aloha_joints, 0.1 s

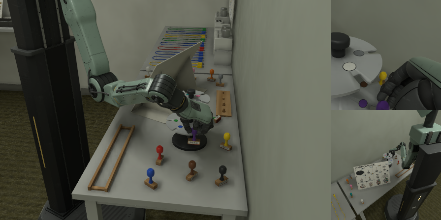R joints 16 17 97 41 -99 -34, 584 20 118, -20 27 -94, 80 60 1, 16, tips 19 37 148, 31 73 150, 8 72 150, -13 52 67. Torso joints 688. Base. Camera 1007 -879 728, -46 75 -47, 86 52 0
[0.276, 0.294, 1.690, 0.714, -1.734, -0.595, 0.14, 0.019, 0.037, 0.148, 0.031, 0.073, 0.150, 0.008, 0.072, 0.150, -0.013, 0.052, 0.067, 0.688, 0.000, 0.000, 0.000]

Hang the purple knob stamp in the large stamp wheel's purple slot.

[0.261, 0.274, 1.718, 0.712, -1.734, -0.579, 0.01, 0.020, 0.047, 0.146, 0.030, 0.068, 0.149, 0.008, 0.067, 0.148, -0.013, 0.052, 0.067, 0.688, 0.000, 0.000, 0.000]
